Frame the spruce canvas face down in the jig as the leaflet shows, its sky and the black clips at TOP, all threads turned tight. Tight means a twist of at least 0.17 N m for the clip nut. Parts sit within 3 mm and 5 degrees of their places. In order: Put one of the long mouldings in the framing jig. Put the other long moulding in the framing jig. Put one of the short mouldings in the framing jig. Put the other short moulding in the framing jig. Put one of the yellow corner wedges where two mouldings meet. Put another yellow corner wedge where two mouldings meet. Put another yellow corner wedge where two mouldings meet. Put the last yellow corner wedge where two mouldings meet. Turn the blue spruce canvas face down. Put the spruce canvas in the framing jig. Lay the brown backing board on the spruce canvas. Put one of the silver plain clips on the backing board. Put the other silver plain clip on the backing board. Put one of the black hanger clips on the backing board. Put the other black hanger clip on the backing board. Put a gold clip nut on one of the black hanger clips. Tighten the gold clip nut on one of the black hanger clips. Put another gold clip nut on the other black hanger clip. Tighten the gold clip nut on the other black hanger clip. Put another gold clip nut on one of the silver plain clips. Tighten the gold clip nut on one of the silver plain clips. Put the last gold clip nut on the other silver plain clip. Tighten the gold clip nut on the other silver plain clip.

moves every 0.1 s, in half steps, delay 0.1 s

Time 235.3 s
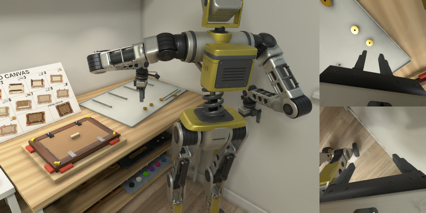C527 R633666522520598503593480532110e642598452 L480641541500600499493499400035e436572485

L508526505
L500512500
hold
hold
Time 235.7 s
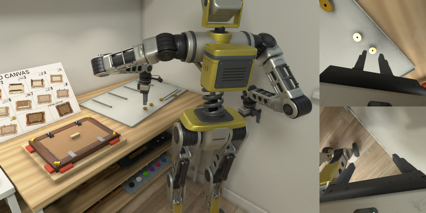C527 R633666522520598503593480532110e642598452 L483647543500600500495500400035e438576489

hold
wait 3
L500508502
L498518502
L498530500
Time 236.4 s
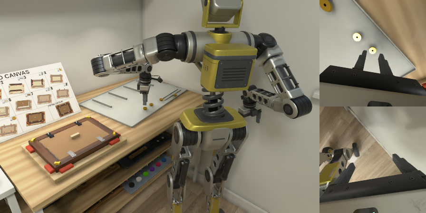C527 R633666522520598503593480532110e642598452 L482647543500600500495500400035e438576489

L500538498498498500500
L502536500
L500526500500500500500
L500516500
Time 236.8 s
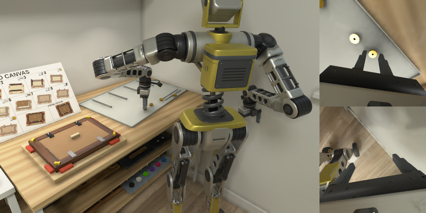C527 R633666522520598503593480532110e642598452 L482654543500600499496499400035e439579489

L500512500
hold
hold
hold
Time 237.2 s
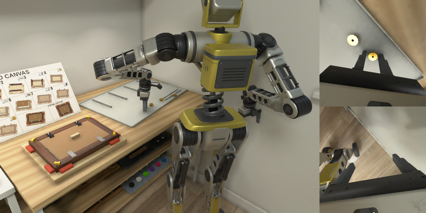C527 R633666522520598503593480532110e642598452 L482657543500600499495499400035e440580489

L500500500500500500465
hold
hold
hold
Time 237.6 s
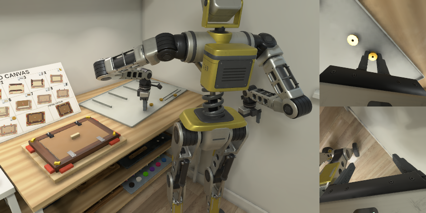C527 R633666522520598503593480532110e642598452 L482657543500600499495499400023e440580489

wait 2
L500484500
L500466500
L496444498500498500500
L491432493500492500500
